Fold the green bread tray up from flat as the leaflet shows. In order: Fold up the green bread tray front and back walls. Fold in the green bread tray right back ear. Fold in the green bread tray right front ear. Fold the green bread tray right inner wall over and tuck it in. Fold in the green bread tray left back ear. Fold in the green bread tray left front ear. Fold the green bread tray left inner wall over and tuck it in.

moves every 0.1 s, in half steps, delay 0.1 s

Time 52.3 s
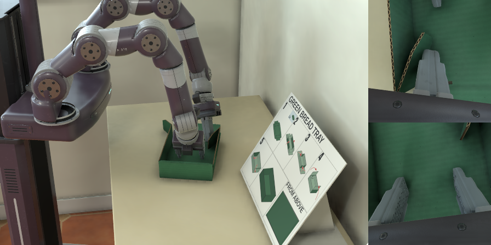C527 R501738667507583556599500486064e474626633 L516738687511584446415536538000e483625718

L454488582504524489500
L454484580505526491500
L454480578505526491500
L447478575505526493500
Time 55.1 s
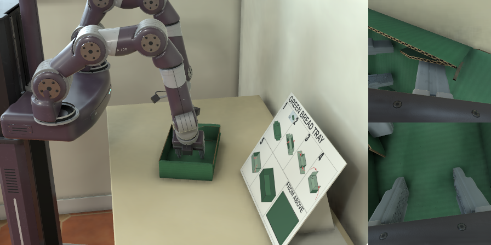C527 R501738667507583556599500486064e474626633 L489738687495587450512550586000e471622718

L498498500
L526496526
L551494557502500500500
L541492581510500498500
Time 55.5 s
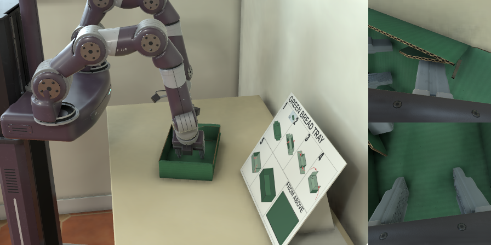C527 R501738667507583556599500486064e474626633 L493738690495587451512550586000e472622719

L519492592518498499500
L508492592524496498500
L512496589530494495500
L523498581534492495500
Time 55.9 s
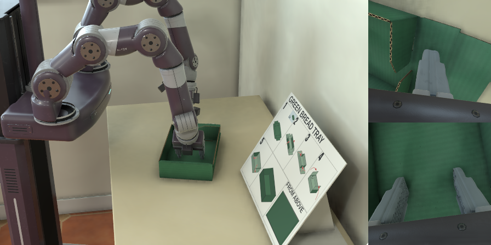C527 R501738667507583556599500486064e474626633 L497736710498593462511538592000e474618728

L532500574536490494500
L540504571536490494500
L541506566534490495500
L537504553528492496500
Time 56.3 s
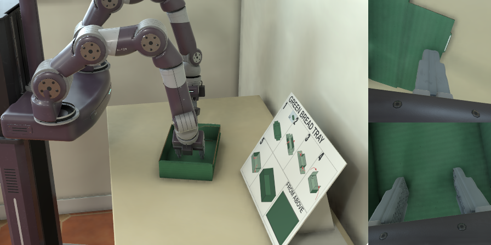C527 R501738667507583556599500486064e474626633 L505737726503599486506514599000e475615731

L528502538521494495500
L515502520
L503500506
hold
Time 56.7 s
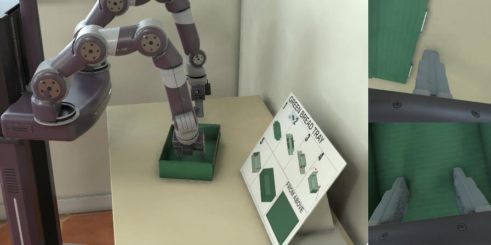C527 R501738667507583556599500486064e474626633 L510738733506600497503503600000e479616731

hold
L500502498
L500514498
L499526496
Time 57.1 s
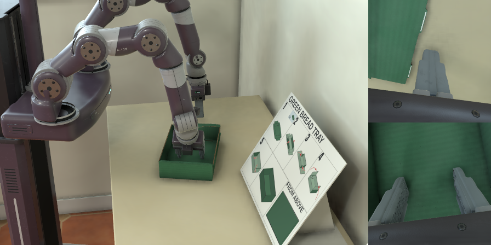C527 R501738667507583556599500486064e474626633 L510738733506600498503502600000e479616731

L499522496
L500514498
L500508498
L499504496
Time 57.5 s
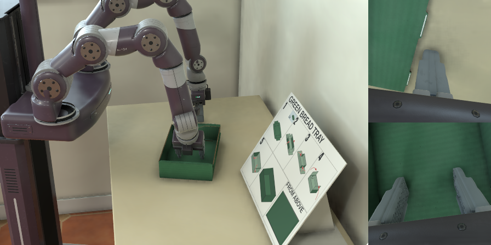C527 R501738667508583556599500486064e474626633 L510742733506600498503502600000e481619731

L498504490
L498502486
L497500482
L497500482
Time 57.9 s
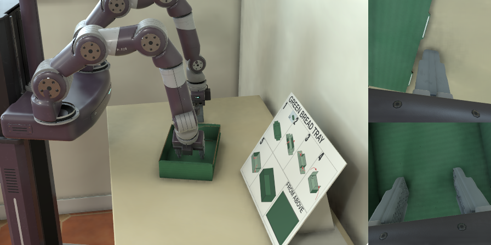C527 R501738667507583555599500486064e474626633 L510742731506600498503502600000e481619729

L498500488
L498500490
L499500492500500500500
hold
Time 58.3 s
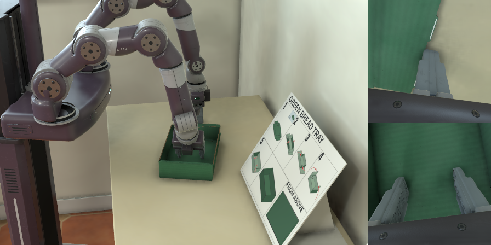C527 R501738667507583555599500486064e474626633 L509742730506600498503502600000e481619728

hold
L499496494498500514500
L499492494498500529500
L499492494497504533500
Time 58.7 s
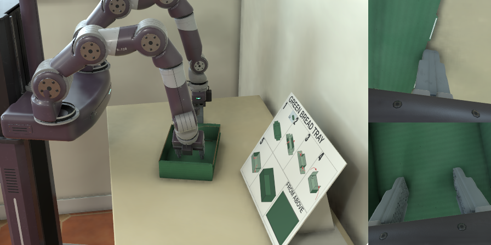C527 R501738667508583555599500486064e474626633 L509742730499600498503502600000e482619728

L499494494493510532500
L499494494486516527500
L499492494481520519500
L499490494471512509500
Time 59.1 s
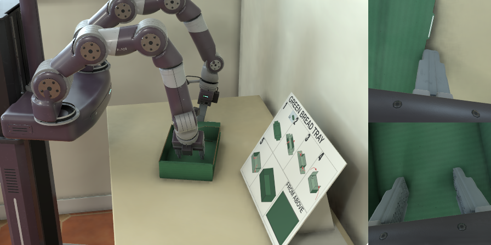C527 R501738667508583555599500486064e474626633 L509740729474596492513512598000e487626730

L499488494465502499500
L499484496463498496500
L499482494465496493500
L498482490466492489500
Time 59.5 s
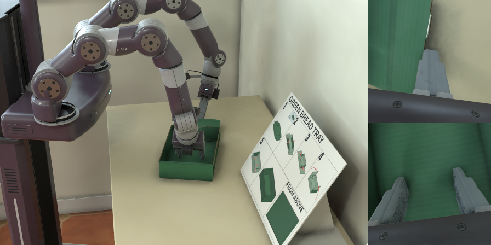C527 R501738667508583555599500486064e474626633 L509738728476592469514535593000e486626737

L496480486468490489500
L494464473475492494500
L489448459484498501516
L483446456496500503500
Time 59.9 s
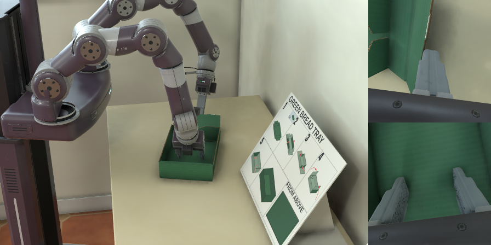C527 R501738667508583555599500486064e474626633 L509731724484585450511552584000e483624743

L475452457504500501528
L471460456506500499500
L468472454504500499516
L466488451504502501500
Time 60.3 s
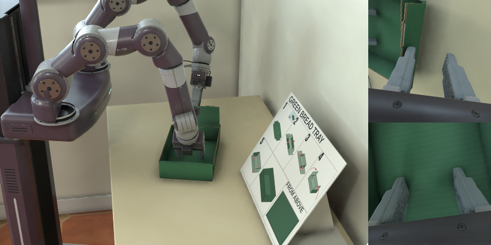C527 R501738667508583555599500486064e474626633 L503721713484586452511550586056e477612735

L468500448504502501500
L478508451
L489510457504500499500
L492518463504500499500
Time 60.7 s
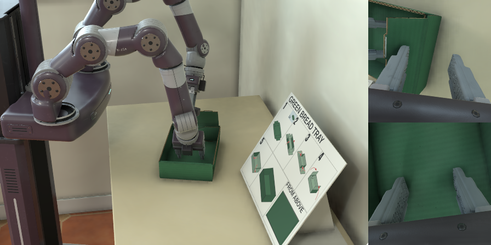C527 R501738667508583555599500486064e474626633 L499723703484588455511547588056e476610727

L493524467504500499496
L493526471508502499500
L496528476514502500495
L495534479524500498500
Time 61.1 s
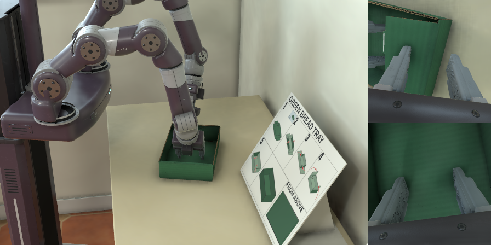C527 R501738667508583555599500486064e474626633 L498727697485590459512543590048e477611723

L496538485532500497495
L496536490538500496500
L498534498540500494500
L498530502540500494500
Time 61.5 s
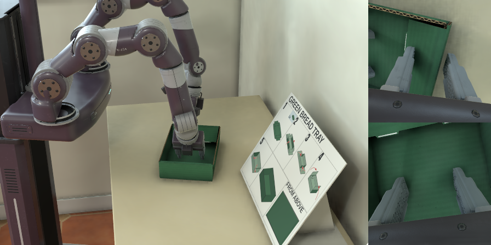C527 R501738667508583555599500486064e474626633 L497734694487597482512520597042e478613712

L501524506538500494503
L501516508540500494500
L501508508538500494500
L501504508528500496500
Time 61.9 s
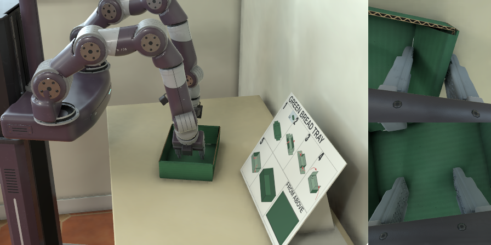C527 R501738667508583555599500486064e474626633 L497739695491599509513492599045e478616700

L503502508516500498460
L504500514506500499460
R497508505 L503500518500500500490
R499486504 L504502512496498501490
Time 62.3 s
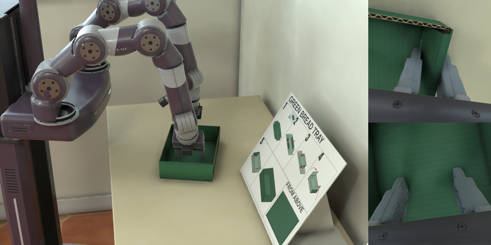C527 R501738667507583555599501486064e474626633 L497739698492598516513485598023e478617697

R505460503502500498512 L500500500488500502474
R516432499500500498500 L498498498482500503500
R532422497498498500516 L496498501484498502500
R555438499496498503500 L498500502492500501500
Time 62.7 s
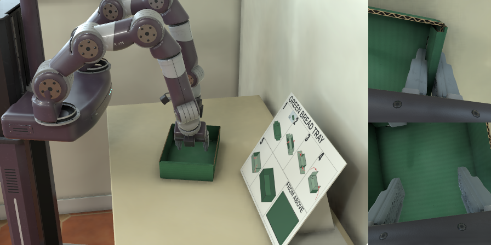C527 R504728667508583555599500486085e472619633 L498739697490599505513497599013e479616702

R576460506493498505505
R583482515491498506500
R583496523491500506503 L500498500
R574504543493502505500
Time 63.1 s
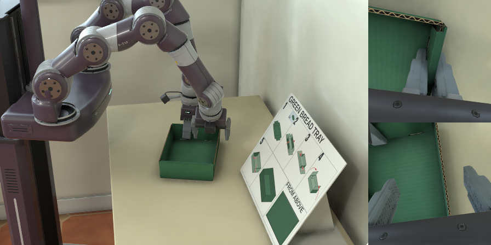C527 R520721669503586550599503488093e473618635 L498739698490599503514499599013e479616703

R560506561494502503500
R541508579
R524508585500500498500
R512506573
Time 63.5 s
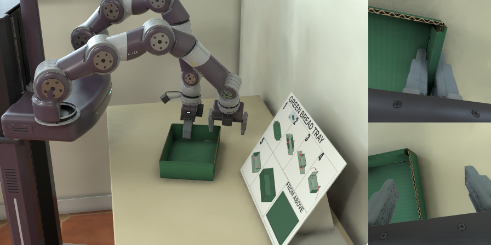C527 R531723683501588547599506487093e478628643 L498739698490599503514499599013e479616703

R506506552
R502514528
R500522510
R498524500
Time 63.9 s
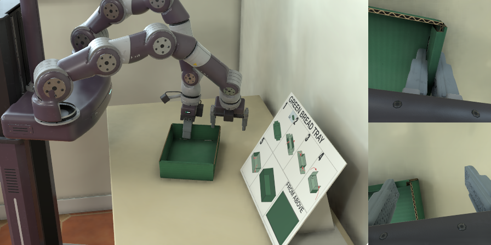C527 R533726693501588547599506487094e478635650 L498739698489599503513499599013e479616703

R498526498
R498526498
R498526498
hold
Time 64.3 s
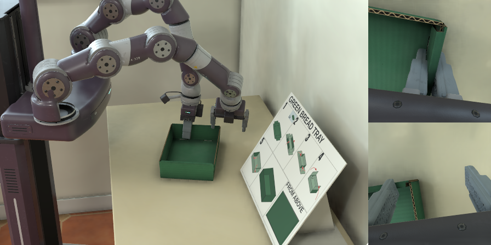C527 R533726693499587548599508487094e479637649 L498739698490599503513499599013e480616703

hold
R498528498 L500498500500500500508
R498530498
L500498500500500500508
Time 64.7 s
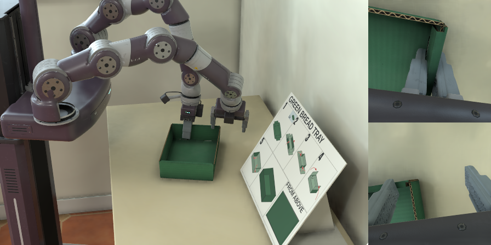C527 R533726693499587549599508487094e479637649 L498739698490599503513499599014e480616703

R498528500 L500500500
hold
L500500500500500500514
hold
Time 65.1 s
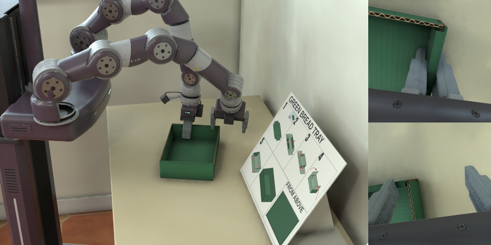C527 R533727693499587549599508487094e479638649 L498739698490599503513498599027e480616703

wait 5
L500500502
hold
hold
hold
R499492496 L500482498488500502526
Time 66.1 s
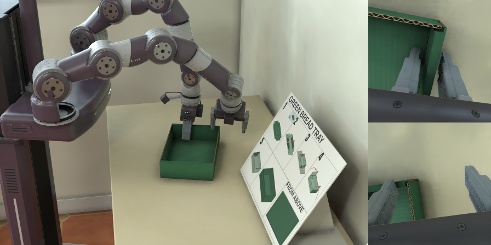C527 R533727693499587549599508487094e479638649 L498739698490599503513498599028e480617703

R500462488 L499462496476500504536
R494440464 L499440494470500503500
R480440436 L495428493466500503512
R472448423501504496500 L495432493468500503500
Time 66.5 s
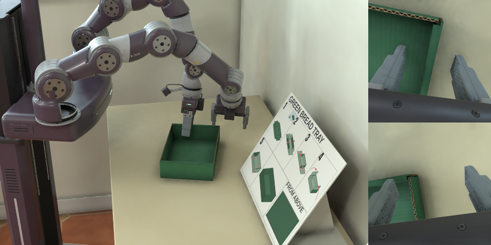C527 R533720689501588547599506487093e477630647 L498732697488599489513512598064e477611709

R469458420504506497500 L497442496472500502508
R465464420508510497500 L501450504474498502500
R461468421509512494500 L498454514474498502505
R457470422509514494500 L496460525475498498500
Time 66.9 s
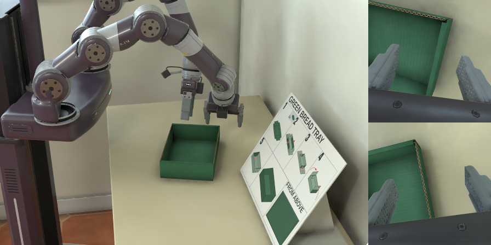C527 R527711672506586550598503482093e472615637 L498719697487594468512534593081e472603718

R456472426509514494500 L495464531475496496505
R462478439509512494500 L496468537475496496500
R475484455506508497500 L498470541477496496503
R486492476502504500500 L497478535481498497500
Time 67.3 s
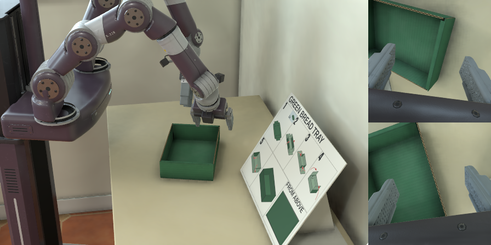C527 R518705656517582555596500471093e464605625 L497710705491585448511552585094e468600732

L498484525488498498500
L498492512
hold
hold
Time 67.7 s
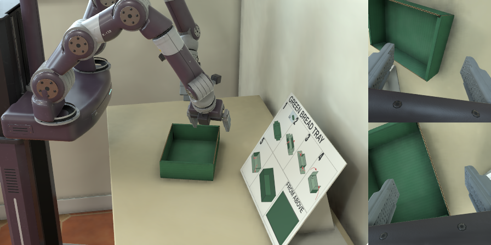C527 R517704654518581555595500470093e463605625 L497708709493581442511559580094e467600735

hold
hold
R498498498
R496498499 L496500499
hold
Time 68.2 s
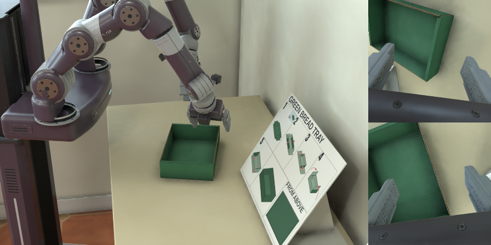C527 R517704654518581555595500470093e463604624 L497708709493581442511559580094e467600735

hold
L498498500
hold
hold
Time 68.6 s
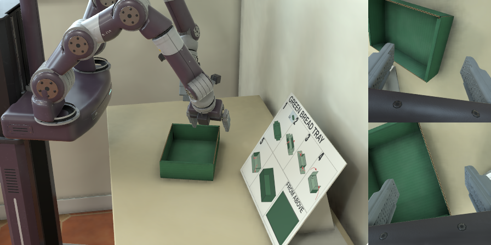C527 R517704654518581555595500470093e463604624 L497708709493581442511558580094e467600735

hold
hold
hold
hold
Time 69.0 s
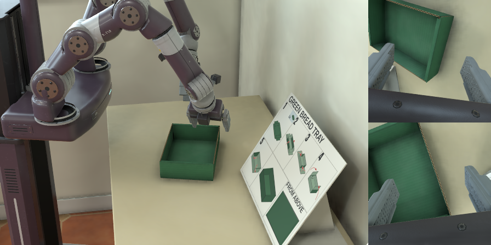C527 R517704654518581555595500470093e463604624 L497708709493581442511558580094e467600735

done
